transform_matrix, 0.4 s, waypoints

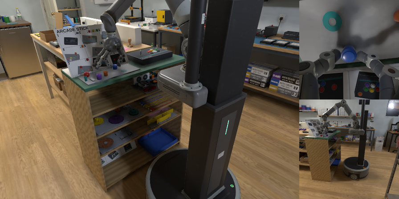R 586 184 921, 0 0 -100, 9 100 0, 32, tips 0 -30 176, 30 125 157, 0 26 178, -30 124 157. Base. Camera -544 697 1335, 72 -50 -49, -58 -82 -2
matrix: -0.996 0.092 -0.002 0.586 0.092 0.996 -0.003 0.184 0.001 -0.003 -1.000 0.921; gripper: 0.032; thumb: 0.000 -0.030 0.176; index: 0.030 0.125 0.157; middle: 0.000 0.026 0.178; ring: -0.030 0.124 0.157
base: 0.000 0.000 0.000

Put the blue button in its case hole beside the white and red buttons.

matrix: -0.996 0.092 -0.002 0.585 0.092 0.996 -0.003 0.182 0.001 -0.003 -1.000 0.926; gripper: 0.012; thumb: 0.000 -0.010 0.169; index: 0.030 0.113 0.166; middle: 0.000 -0.001 0.167; ring: -0.030 0.113 0.166
base: 0.001 0.000 0.000
